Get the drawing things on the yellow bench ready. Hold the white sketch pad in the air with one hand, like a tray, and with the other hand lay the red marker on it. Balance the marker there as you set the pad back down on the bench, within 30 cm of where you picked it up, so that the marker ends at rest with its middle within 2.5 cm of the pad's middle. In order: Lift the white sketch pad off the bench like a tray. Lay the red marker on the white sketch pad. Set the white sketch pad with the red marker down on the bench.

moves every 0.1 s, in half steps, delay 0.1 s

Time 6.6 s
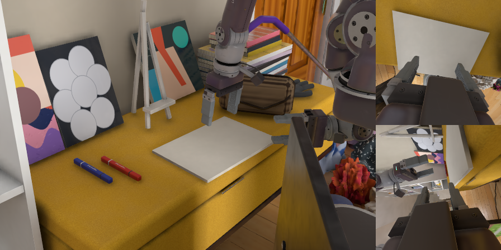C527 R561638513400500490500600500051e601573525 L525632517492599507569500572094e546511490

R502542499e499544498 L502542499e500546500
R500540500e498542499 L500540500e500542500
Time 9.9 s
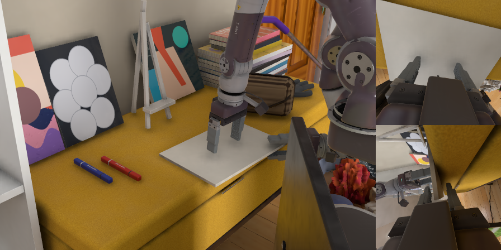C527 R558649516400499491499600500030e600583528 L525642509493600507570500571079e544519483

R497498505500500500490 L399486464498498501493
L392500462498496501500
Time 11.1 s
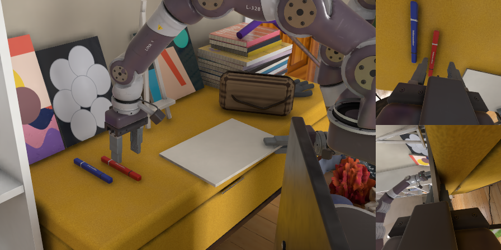C527 R557649517400501491501600500012e600582529 L463642488494600506567500575051e515539464

hold
hold
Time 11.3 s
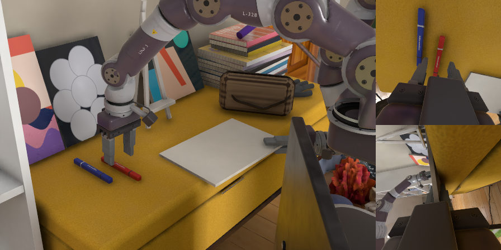C527 R557649517400501491501600500012e600582529 L461642487493600506566500575051e515540464

hold
hold
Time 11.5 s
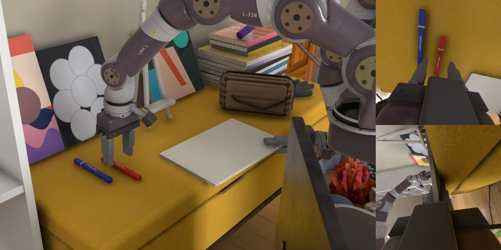C527 R557649517400501491501600500012e600582529 L461642487493600506566501575051e515540464

hold
L502498501
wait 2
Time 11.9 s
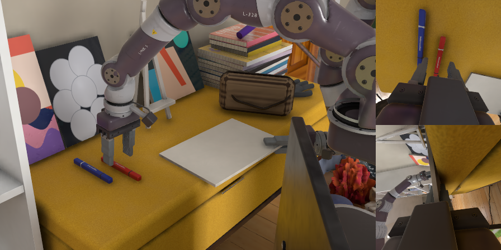C527 R557649517400501491501600500012e600582529 L461642487493600506566501575051e515540464

hold
L501504502502500499495
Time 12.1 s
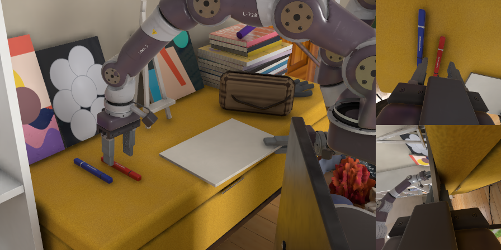C527 R557649517400501491501600500012e600582529 L461642487493600506566501575051e515540464

L501512502502500499488
L499522502
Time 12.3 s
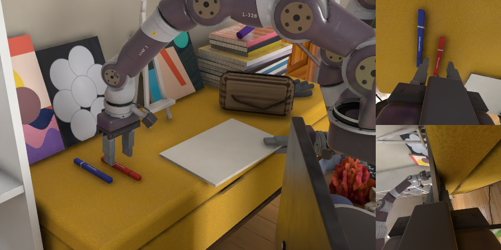C527 R557649517400501491501600500012e600582529 L461644487493600506566500575039e514541464

L497526505501500502496
L499524504
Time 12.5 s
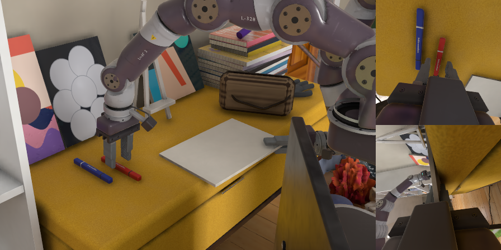C527 R557649517400501491501600500012e600582529 L461647488493600507566500575035e514544464

L501516502
L500508500
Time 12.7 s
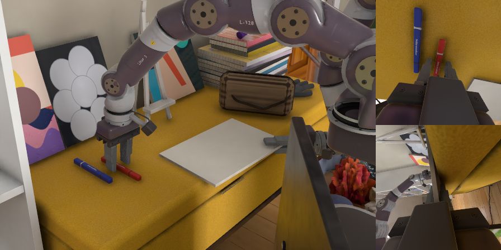C527 R557649517400501491501600500012e600582529 L460649488493600507566500575035e513546465

hold
hold
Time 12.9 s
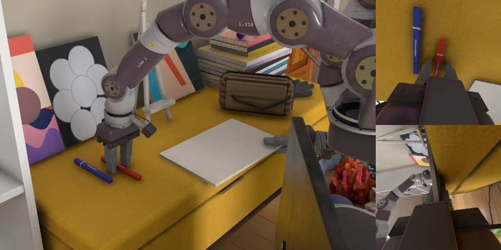C527 R557649517400501491501600500012e600582529 L460649488493599507566500575035e513546465

L502498501500500500464
hold
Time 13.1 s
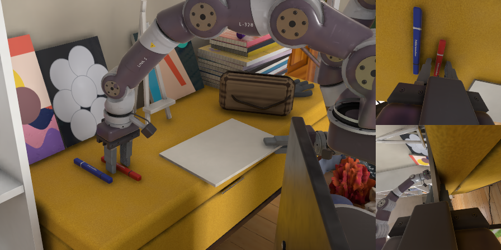C527 R557649517400501491501600500012e600582529 L460649488493599507566500575034e513546465

hold
hold
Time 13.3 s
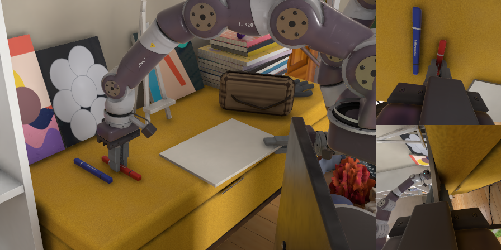C527 R557649517400501491501600500012e600582529 L460650488493600507566500575013e513546465

L502494499
L501480498
R502496499 L501460498
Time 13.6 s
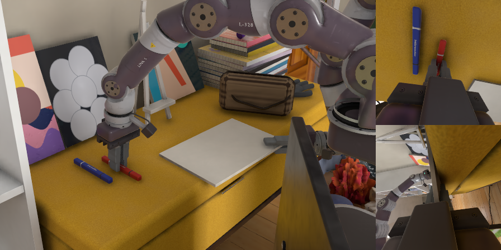C527 R557649517400501491501600500012e600582529 L461649488493600507566500575013e513545465

R502488499 L503430497
R502478499 L508404498
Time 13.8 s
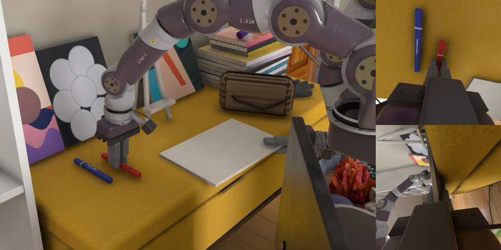C527 R557649517400501491501600500012e600582529 L460644488492599507566500575013e515540464

R502462499 L515388500
R500446500499500504500 L526390505
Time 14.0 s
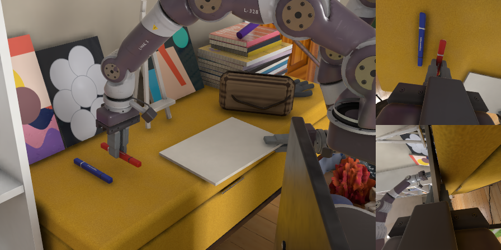C527 R557646517400501491501600500012e600578529 L461634487492599507566500575013e518531463

R500438500 L552410516499502498500
R500438500 L581436529
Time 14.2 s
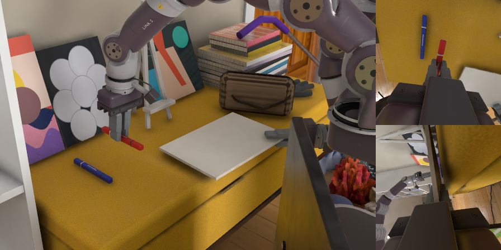C527 R557641517400501491501600500012e599573529 L464623488492599507567500575013e522523463

R501440502 L600464538499502498500
R502442501 L605486541499502498500
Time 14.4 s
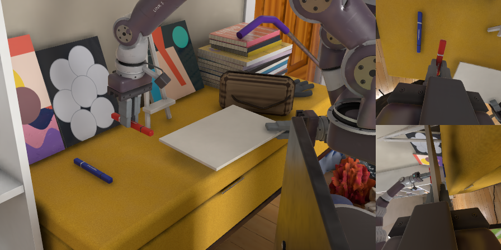C527 R557634517400501491501600500012e599567530 L473617492492599507567500574013e529516465

R500454500 L607498543499504498500
R500468500 L610498544
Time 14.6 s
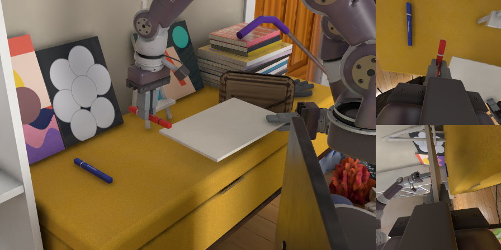C527 R557629517400501491501600500012e599562530 L484617496492599507568500574013e534512467

R500482500 L610498544501502498500
L610498544501502498500
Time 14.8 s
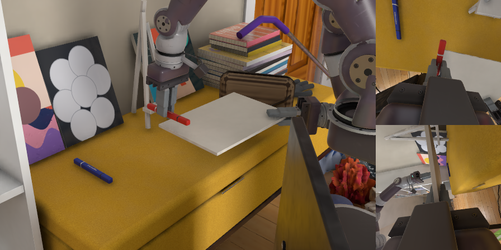C527 R557627517400501491500600500012e599560530 L495617501492599507569501573013e540508470

L610500544502504499500
R502498499 L610500544
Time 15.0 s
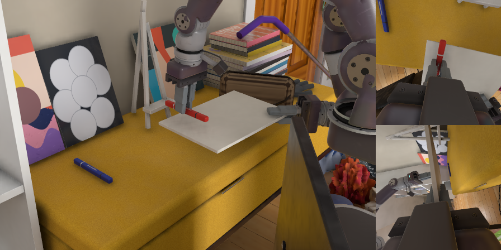C527 R557626517400500491500600500012e599560530 L509617507492599507570500572013e546506472

R502498499499500504500 L603502542499502498500
L593508536499502498500
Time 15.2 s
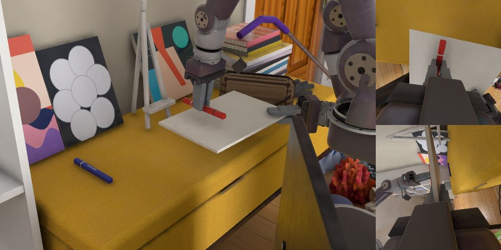C527 R557626517400500491500600500012e599561530 L517617510492599507570500572013e552505475

L561518524
L530526510501502498500
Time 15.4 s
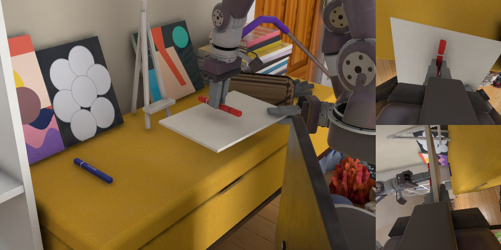C527 R557626517400499491499600500012e599561530 L526618514492599507570501571013e555505477

L511520503
hold
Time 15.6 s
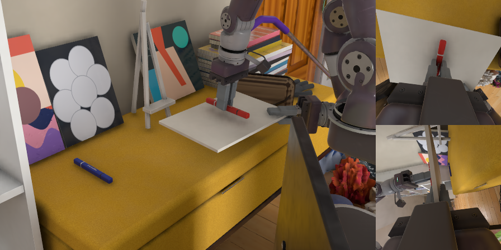C527 R557626517400499491499600500012e599561530 L528621514493600507571500571013e554506479

hold
hold
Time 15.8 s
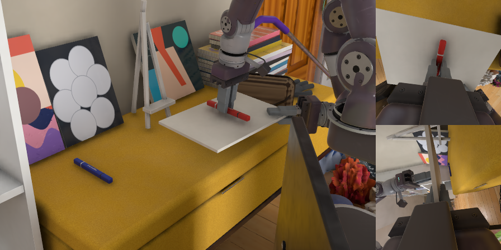C527 R557626517400499491499600500012e599561530 L528621514493600507571499571013e555506479

L500504500
L501510502
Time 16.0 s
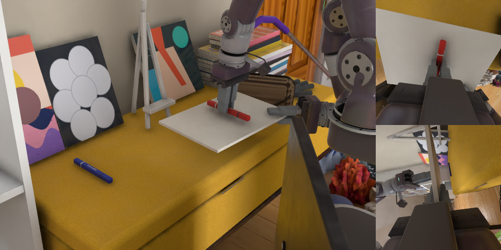C527 R557626517400499491499600500012e599561530 L528622514493600507571499571013e554507479

L501512502
L501512502
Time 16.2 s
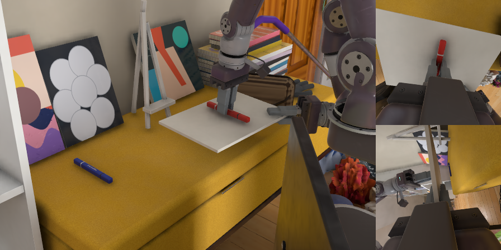C527 R557626517400499491499600500012e599561530 L528623515493600507571499571013e554508480

hold
L502500499500500500521
